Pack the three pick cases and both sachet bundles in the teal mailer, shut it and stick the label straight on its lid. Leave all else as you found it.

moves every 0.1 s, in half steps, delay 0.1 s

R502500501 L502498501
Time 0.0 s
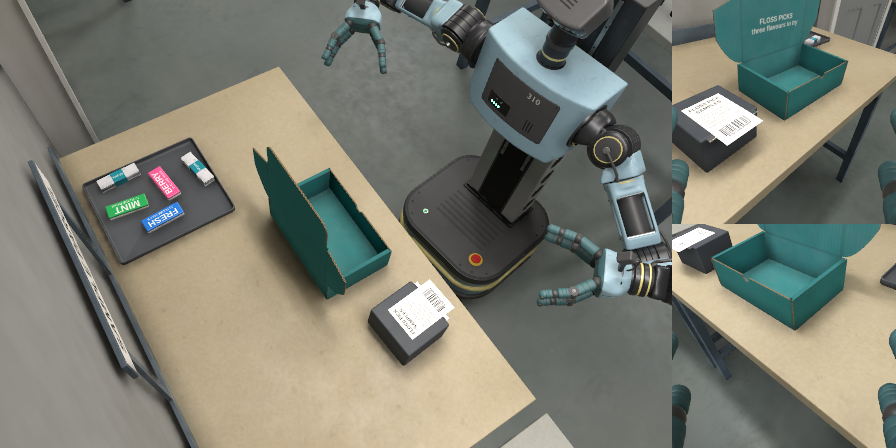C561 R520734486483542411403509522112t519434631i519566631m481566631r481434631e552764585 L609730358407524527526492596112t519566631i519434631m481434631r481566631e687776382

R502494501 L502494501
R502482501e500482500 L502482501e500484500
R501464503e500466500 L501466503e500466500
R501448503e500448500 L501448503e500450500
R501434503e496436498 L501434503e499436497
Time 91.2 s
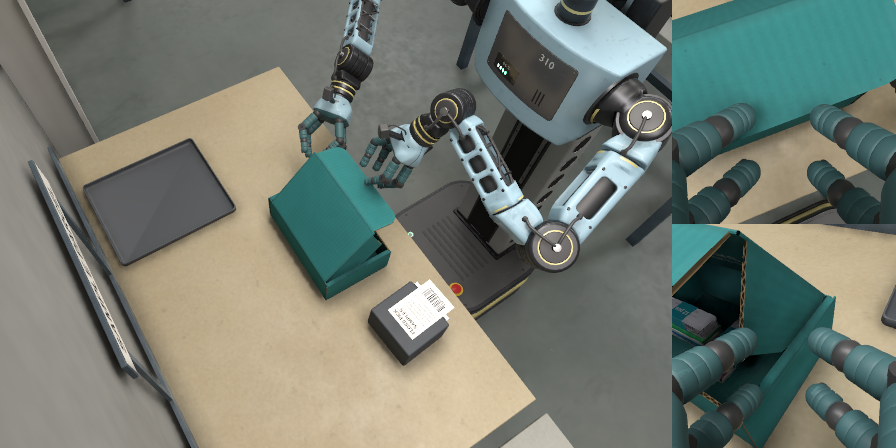C561 R498753435466543416409508540027t519478631i519521631m481521631r481479631e535716554 L530740413442581488481501598029t519522631i519477632m481478631r481522631e607724364

R419438455517468481500 L515520506
R427432422516462479500 L515524506
R446436391516460479500 L515528506i500501499
R468448370516464479500e431522330 L513528506
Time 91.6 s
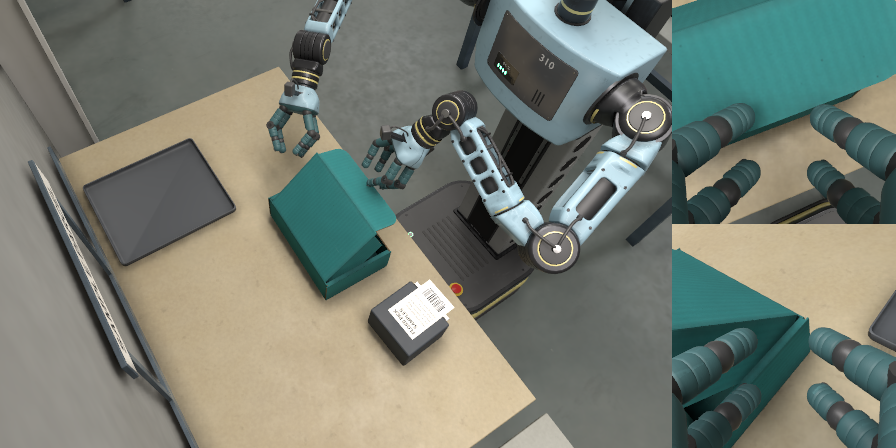C561 R484746431484555418405513528027t519478631i519521631m481522631r481478631e526712545 L532743414442581488481501598029t519522631i519476631m481478631r481522631e608726365

R497470359517468481500e444506324 L511520505
R517490357519472487500 Li500501500
R538508359519472491500
R554522368519472495500 L504502500i500501500
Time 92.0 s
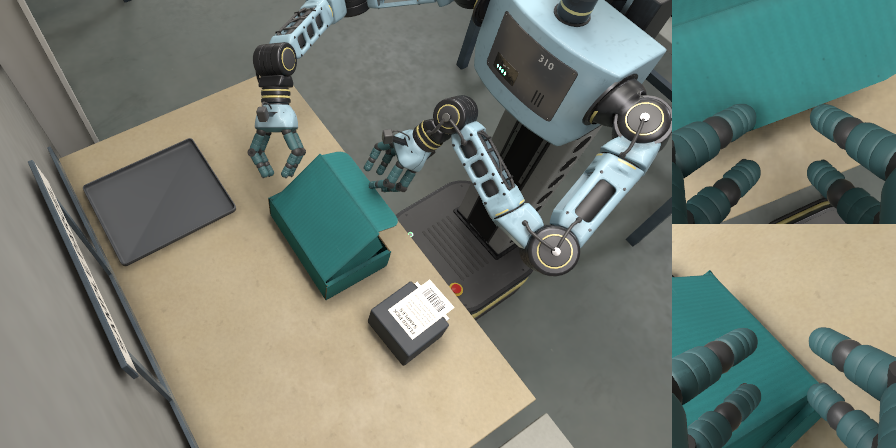C561 R480741410506563422403523511027t519478631i519521631m481522631r481478631e516715518 L533746415442581488481501598028t519522631i519477631m481478631r481522631e609728365

R562532390517474497500 Li500501500
R563538416514478498500 Li500501501
R555544454 Li500501501
R544542484504492500500
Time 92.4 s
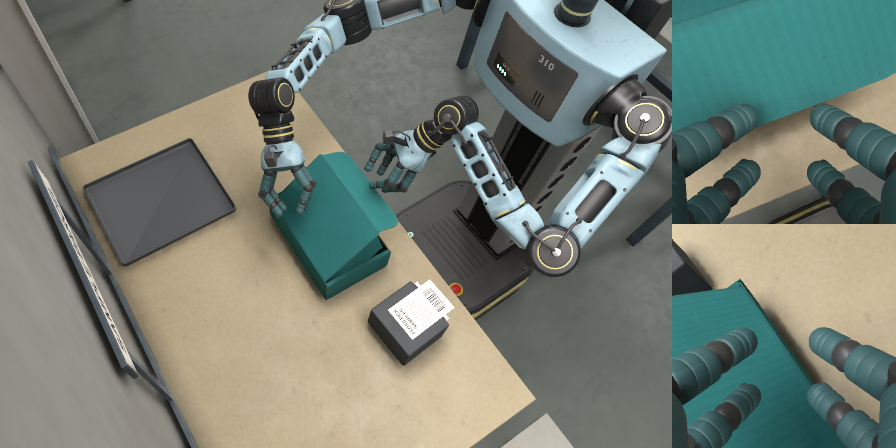C561 R489745392519570431403525498027t519478631i519521631m481522631r481478631e516714496 L533747414442581488481501598027t519522631i519478631m481478631r481522631e610728365

R530532502 L496508498501500503500
R517520505 L491518496500500504500
R509508504 L486528492499500506500i500499500
R505502502 L483530488499500508500
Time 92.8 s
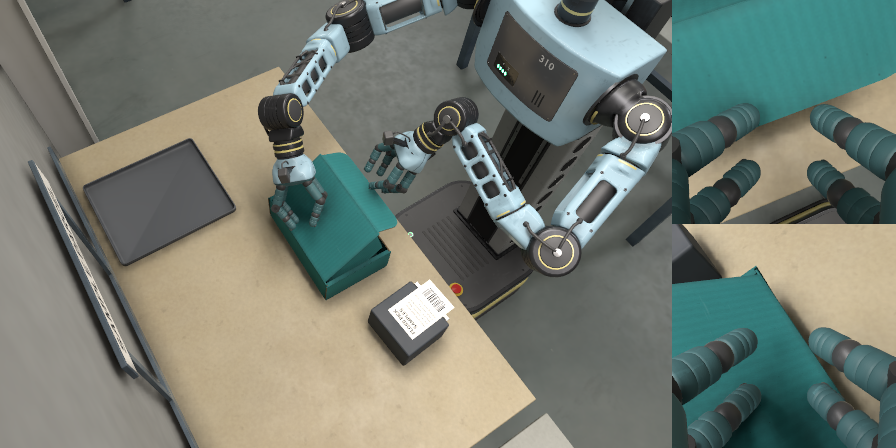C561 R494750390522571433403526496027t519478631i519521631m481522631r481478631e517717495 L533747414442581488481500598027t519522631i519479631m481478631r481522631e610728364

R505502502 L481530487499500508500
L480528487499500508500e514504493
R505502504 L478526486499500508500i500497501
R505502504r500498500 L475522482i500496501
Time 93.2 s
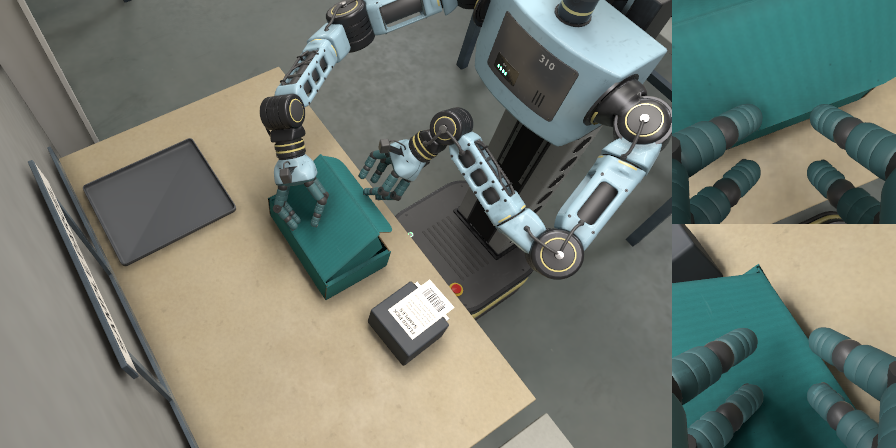C561 R495751390522571433403525496027t519478631i519521631m481522631r481480631e517717495 L530752412438578488481500598025t519522631i519481630m481478631r481522631e612730364

R505502504r500497501 L473520482500500504500i500495502
Rr500496501 L471516481500500504500i500494502
R505502504r500495501 L480510487i500493502
Li500492502
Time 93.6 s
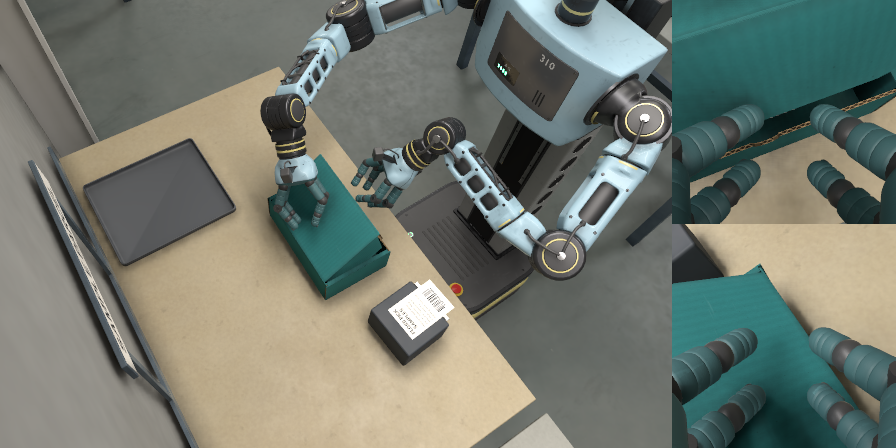C561 R495751390522571433403525496027t519478631i519521631m481522631r481481630e517717496 L526755410436576487481500598024t519522631i519481630m481478631r481522631e613730364

Rr500494501 L495502496
Rr500493501 Li500491502
hold
Rr500492502 Li500490502
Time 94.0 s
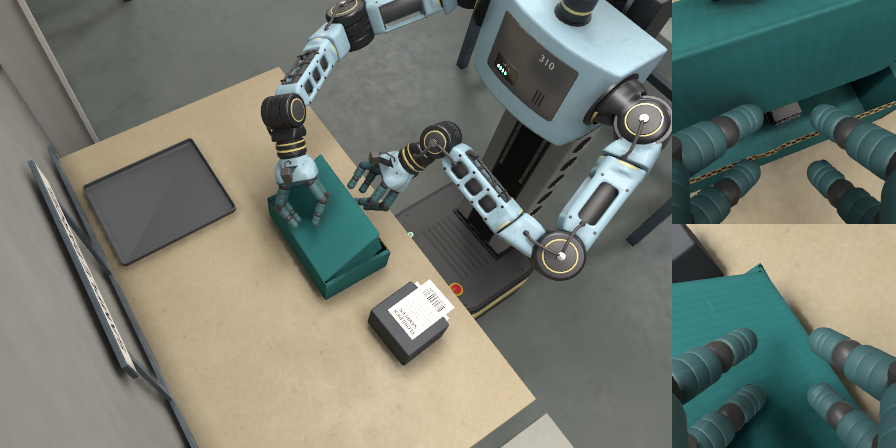C561 R495751390522571433403525496027t519478631i519521631m481522631r481481630e517717496 L525756409435575487481500598025t519522631i519481630m481478631r481522631e614730364

hold
R507502503498496504500r500492502 L503504499i500489502
R512506503497488512500r500491502 L505514502
R516508503495482517500 L509524504i500489502
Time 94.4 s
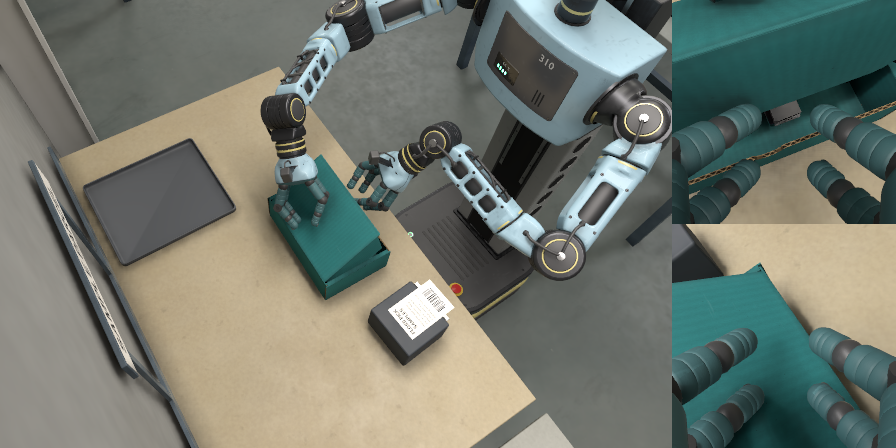C561 R495751390522571433403525496027t519478631i519521631m481522631r481480630e517717496 L524756409435575487481500598025t519522631i519480630m481478631r481522631e614730364

R518510504494478519500r500491502 L511528505i500490502
R518512504494478519500 L511528505i500491502
R518512504494480519500r500490502 L511524505
R516512503496480520500 L509520504i500493502
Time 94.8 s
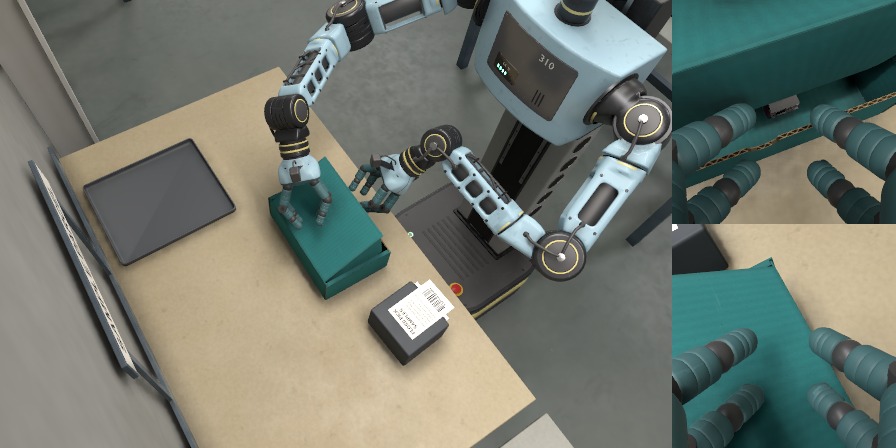C561 R497752391522570432402516485027t519478631i519521631m481522631r481480631e517718497 L526760410435575487481500598029t519522631i519476631m481478631r481522631e615732364

R516512503496482518500 L511516505
R515514505496480518500r500489502 L519506511500500500500i500495501e503500497
R517516505494480519500 L533492519
R518518504493476521500 L549484517492502499500i500498500
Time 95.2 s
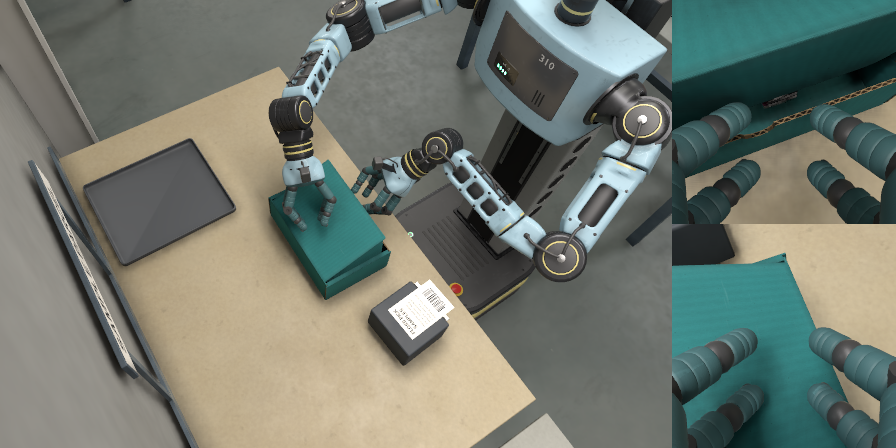C561 R499753391521571432403505475027t519478631i519521631m481522631r481480631e518719498 L527764411436575487481500598032t519522631i519474633m481478631r481522631e616734365

R518520504494474524500r500488502e501504503 L561484505477506497500i500499500
R516518503494476524500 L569494482461510494500i500502499
R514516502495478522500 L574504461446514494500i500505498
R513516501494480519500 L575510444436518491500e522472466
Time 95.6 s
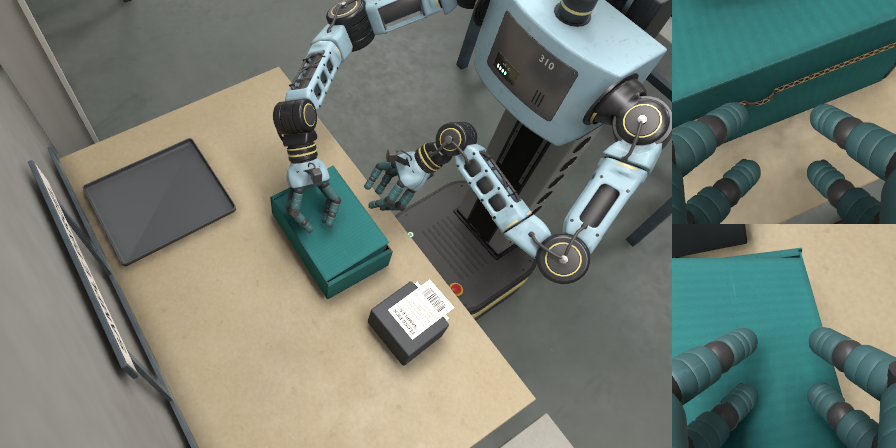C561 R501755391522571433407495464027t519478631i519521631m481522631r481476631e518720499 L534762413436575484483506598033t519522631i519472633m481478631r481522631e618733363

R512518503495482517500r500493501 L575514435430520491500i500504499e524468465
R510518502494486513500r500494501 L575516430428520490500e527468464
R505516502r500495501 L574518426426520489500e530470467
R504512502 L571520424427520487500e534472467
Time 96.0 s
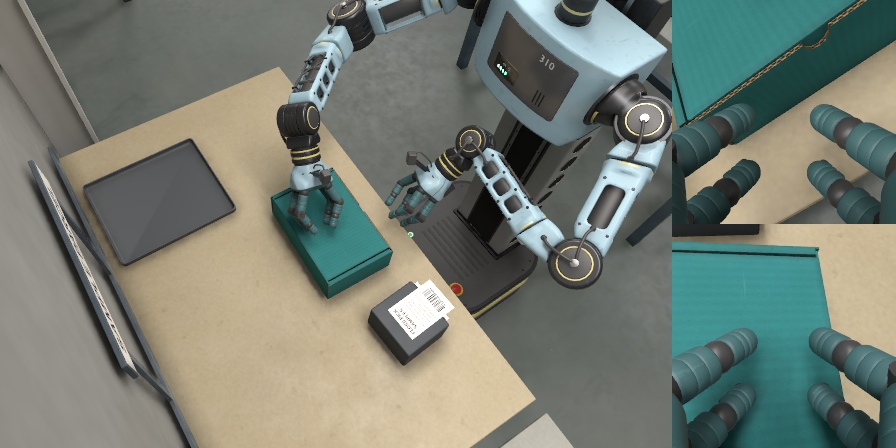C561 R503758391522571433413483454027t519478631i519521631m481522631r481475631e518721500 L547764402436568463494543590028t519522631i519477631m481478631r481522631e622729358

Rr500496501 L570520421427520487500e538472469
R502510501502500501500 L569520417427520487500e545470467
Rr500496502 L572516412430522486500e557462464
Rr500496502 L573510403435526484500e580448457
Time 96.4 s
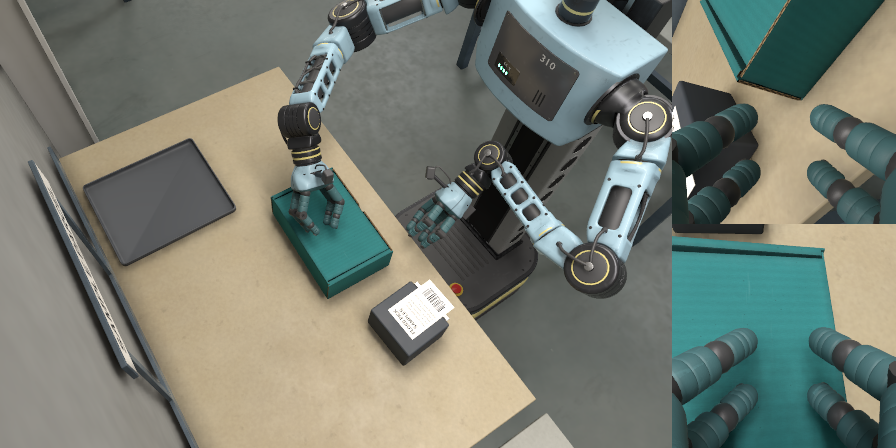C561 R503758391522570432414482453027t519478631i519521631m481522631r481476631e518721500 L558767390435553446507575566028t519522631i519478631m481478631r481522631e628724352

Rr500496502 L574498393443530481500
Rr500497502 L568488390455530478500e643426463
Rr500497501 L554482397468526477500e649424474
L537482420480520480500e624440491
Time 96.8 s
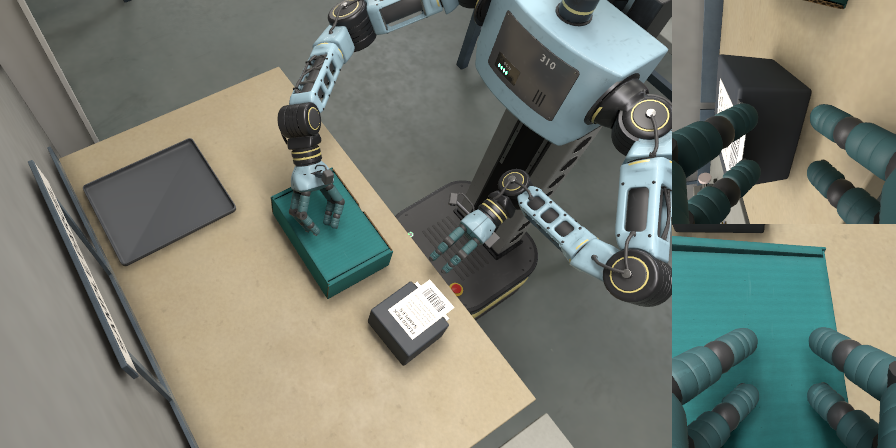C561 R503758391522571433414482453027t519478631i519521631m481522631r481477631e518721500 L569767373430541442523590536028t519522631i519478631m481478631r481522631e644715345

L519486452
hold
hold
hold
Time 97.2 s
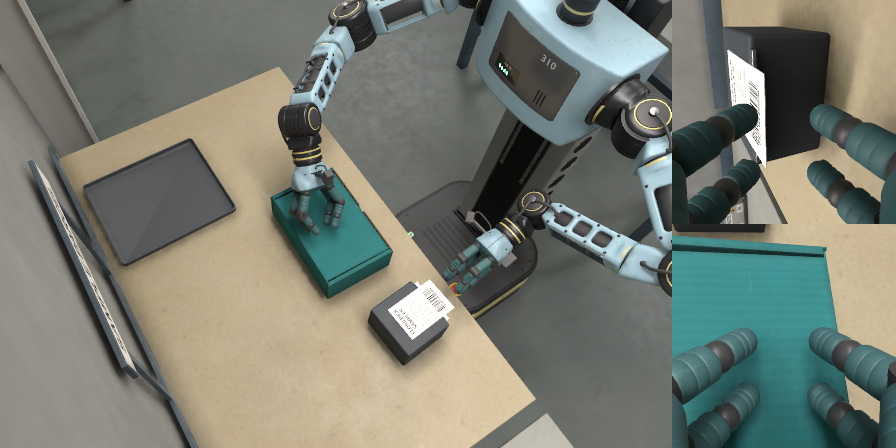C561 R503758391522571433414482453027t519478631i519521631m481522631r481477631e518721500 L574765364428542444533591526028t519522631i519478631m481478631r481522631e659707344

Rr500497501
Rr500498501
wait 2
L497502501
hold
Rr500499502
hold
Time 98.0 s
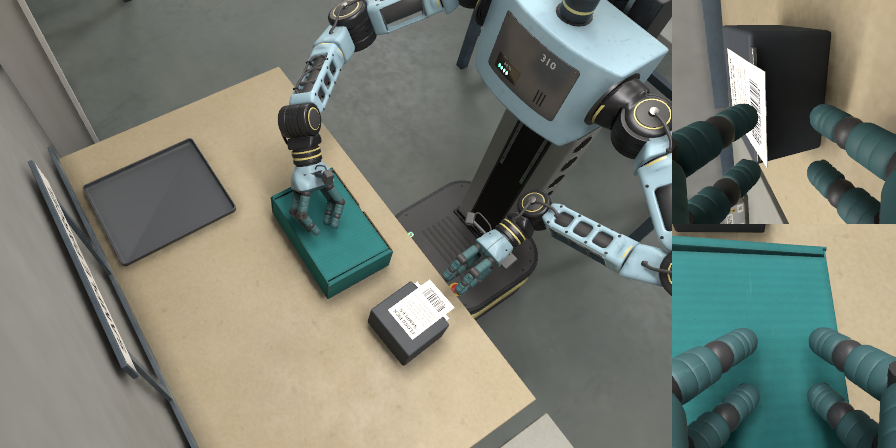C561 R503758391522571433414482453027t519478631i519521631m481522631r481477631e518721500 L574765363428542444533591526028t519522631i519478631m481478631r481522631e660707344

hold
R497486501500502500500t500504500i500495500m500494500r500505500 L489500491t500496500i500504500m500504500r500496500
R497464503502506496500r500506500 L479500482
R491454509506516487500t500504500i500495500m500494500r500507499 L469500475t500496500i500504500m500504500r500496500
R490456522513528475500t500504500i500496500m500496500r500506499 L468498477t500496500i500504500m500504500r500496500
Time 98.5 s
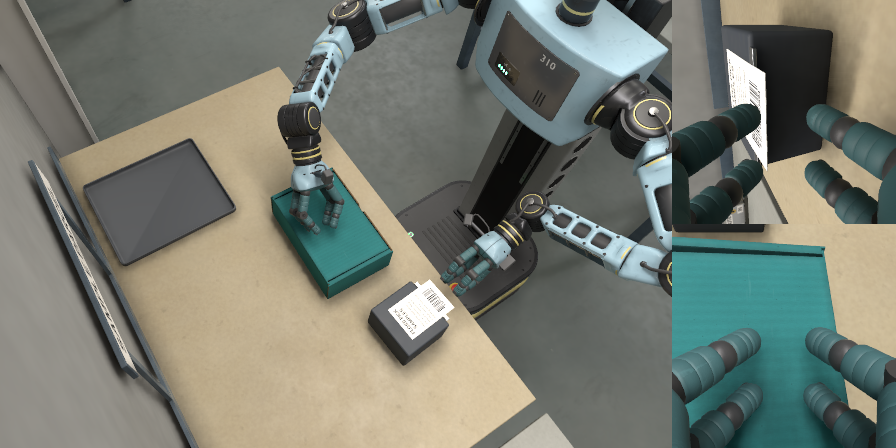C561 R503757391522571433413483454021t519481631i519518631m481518631r481480632e518720500 L572765362429542444533591526022t519519631i519480631m481480631r481520631e659707344

R487470529517538466500t499500500i500499499m500498499r500502499 L469498475t500496500i500504500m500504500r500496500
R483482534521544461500t500501500i500497499m500497499r500503499 L470498478t500496500i500504500m500504500r500496500
R481488533523548458500t500503500i500498500m500499500r500501500 L477500483t500496500i500504500m500504500r500496500
R481492533524548456500t500502500i500498500m500498500r500502500 L486500492t500496500i500504500m500504500r500496500
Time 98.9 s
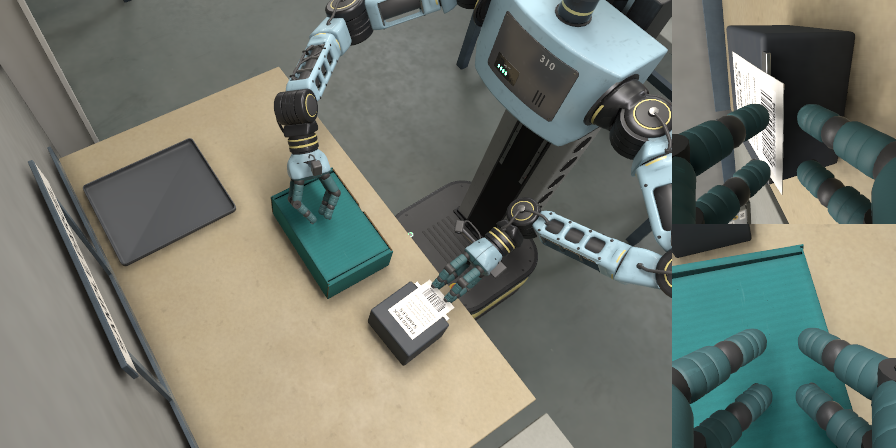C561 R501751395521573435405500469016t518483631i519515631m481514631r481485631e517718502 L567765358429542444533591526013t519514631i519485631m481485631r481515631e657706344

R481492533524550456500m500498500 Lt500496500i500504500m500504500r500496500
R480492535524550456500i500501500m500499500r500499500 Lt500496500i500504500m500504500r500496500
R480492535524548456500t500501500i500500501m500501500r500499500e493482506 Lt500496500i500504500m500504500r500496500
R481492533524548456500 L502496501t500495500i500504500m500504500r500496500
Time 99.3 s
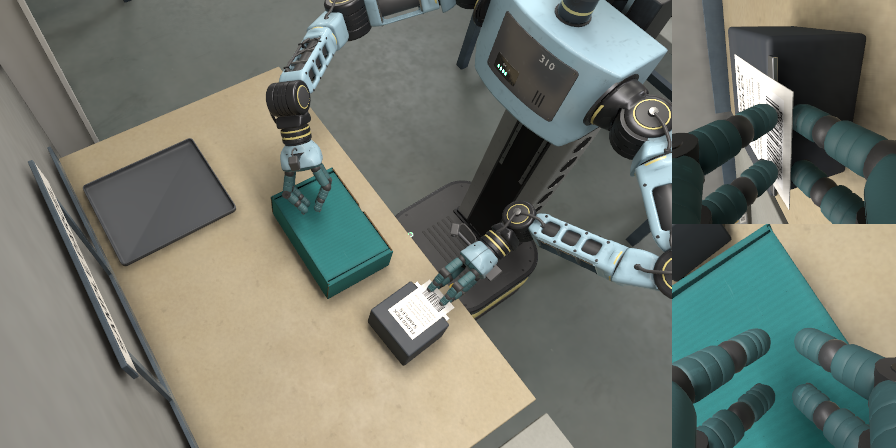C561 R497750400522576439404526497012t518485631i519514631m481513631r481487631e516716504 L565765356429542444533591526004t519510631i519489631m481489631r481511631e656706344

R481494533524548456500 L498484499t500496500i500504500m500504500r500496500
R480492535526548457500 L495468496i500499500m500500501r500496500
R480494535526548457500 L490454493t500498499i500503499m500503499r500499499e506476496
R480492535526548457500 L489446491
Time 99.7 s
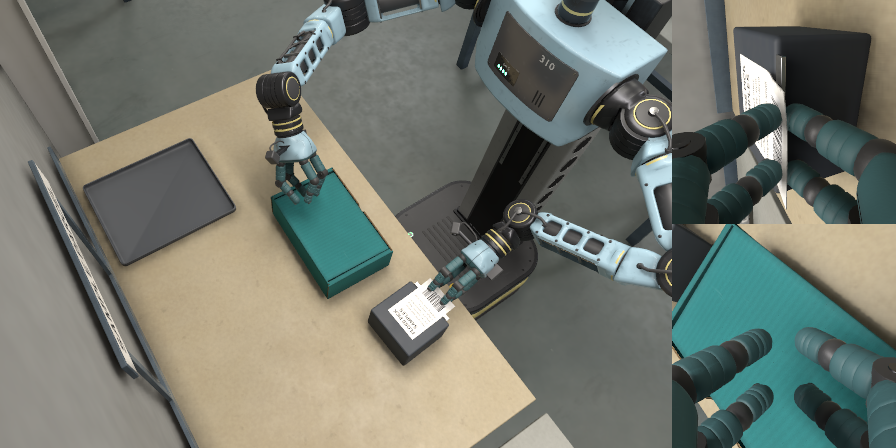C561 R494749405526578443416547526011t518486631i519514632m481514631r481486631e515713505 L565763356428542444533591526000t519506631i519491632m481491632r481507631e657706344

R481492533523548458500 L485438489
R483492534523548458500 L483434488
R484494530521544461500 L479432488
R486496527519538467500 L474432495m500501499r500499500
